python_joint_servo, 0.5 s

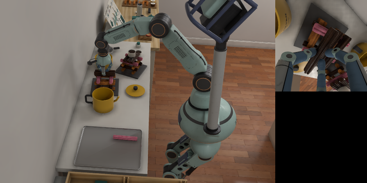R joints 5 33 81 -13 56 80, 571 -99 1000, 4 -20 -98, 21 -96 21, 21, tips 0 -21 146, 15 10 146, -14 10 146. Torso joints 284. Base. Camera 134 1317 2036, 12 -77 -63, -98 -19 5
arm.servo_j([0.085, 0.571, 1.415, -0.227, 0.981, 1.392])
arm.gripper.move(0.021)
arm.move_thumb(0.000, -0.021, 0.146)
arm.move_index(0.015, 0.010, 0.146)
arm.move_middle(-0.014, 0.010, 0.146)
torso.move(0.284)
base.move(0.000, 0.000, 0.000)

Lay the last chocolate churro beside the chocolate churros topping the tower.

arm.servo_j([0.088, 0.589, 1.421, -0.235, 0.953, 1.398])
arm.gripper.move(0.006)
arm.move_thumb(0.000, -0.016, 0.145)
arm.move_index(0.013, 0.007, 0.145)
arm.move_middle(-0.012, 0.006, 0.144)
